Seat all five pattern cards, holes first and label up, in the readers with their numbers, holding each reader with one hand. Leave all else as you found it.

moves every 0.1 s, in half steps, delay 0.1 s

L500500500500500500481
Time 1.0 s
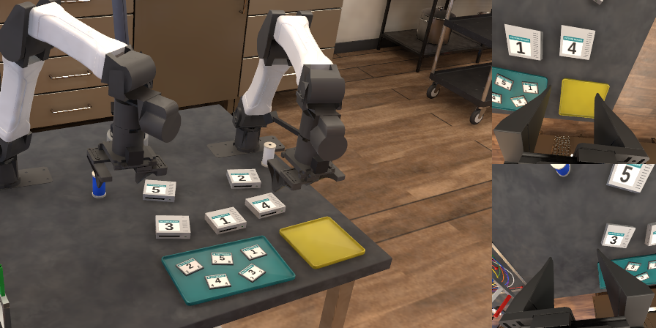C530 R460686536498600502590501544075 L548690555499600502590500544075

L495502491496500498500
L486506477490498494500
L474516453477496487500
L463524427464494481500
L453526408455492478500
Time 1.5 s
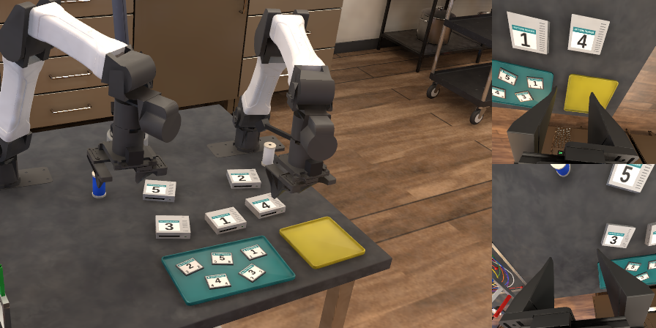C530 R460686536498600502590501544075 L544693548505600492589499545056

L448528399452490474500
L451530407458492476500
L462534424464494481500
L475532449477496488500
L485532472488498493500
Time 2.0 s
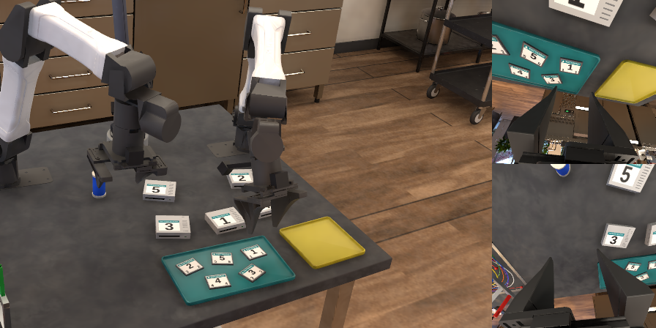C530 R460686536498600502590501544075 L534700526524588459586501551056

L492524488
L498516499
hold
hold
L499508502
L499520502
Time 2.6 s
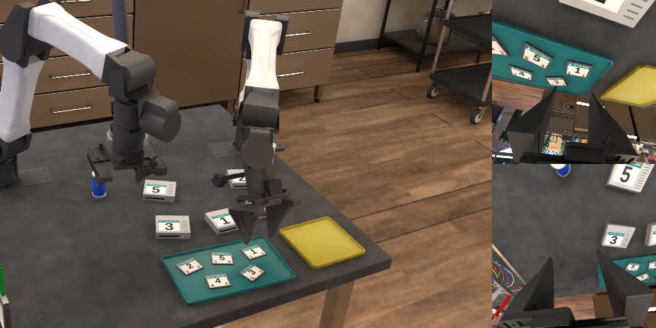C530 R460686536498600502590501544075 L532703524526586456586501552056

L501534503501500498500
L499542502
L499540502
L500532500
L501528503
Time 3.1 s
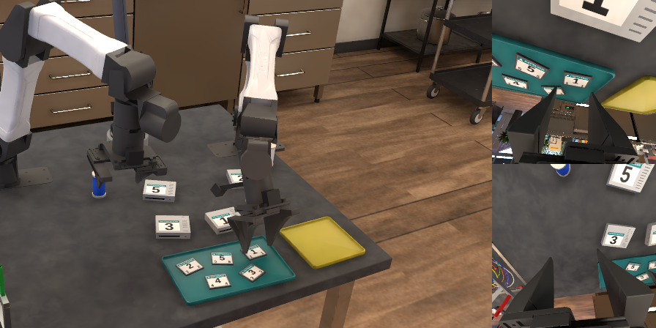C530 R460686536498600502590501544075 L532710524526586456586500552056

L499520502
L497514501
hold
L501512503503498499482
hold
